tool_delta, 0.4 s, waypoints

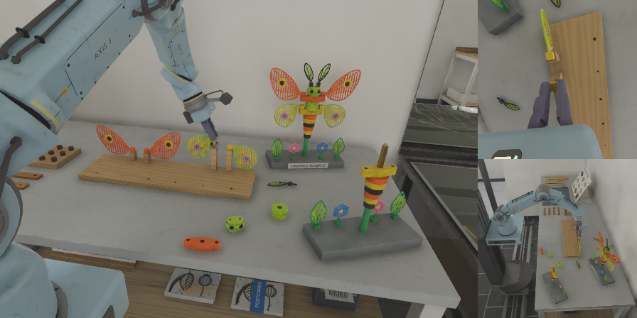R -61 337 811, 45 89 -7, -16 0 -99, 11. Base. Camera 464, 2 45 89, 100 -4 0

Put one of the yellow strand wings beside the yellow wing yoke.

R542508448500500500498 B500500500
